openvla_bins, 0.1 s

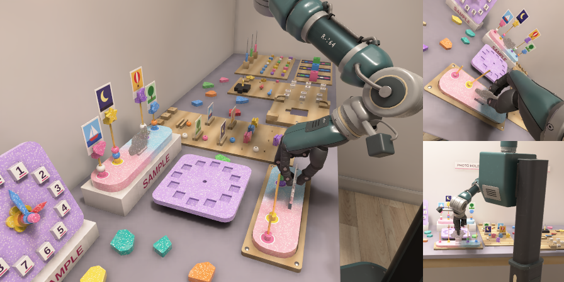R 161 70 549, -1 79 62, -93 -23 27, 2, tips 15 38 124, 24 54 126, 7 55 125, -10 43 56, -22 42 51. Base. Camera 1255, 1 -85 -52

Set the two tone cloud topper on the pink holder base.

128 131 129 128 128 128 0 128 128 128 128 128 128 128 128 128 128 128 128 128 128 128 128 128 128
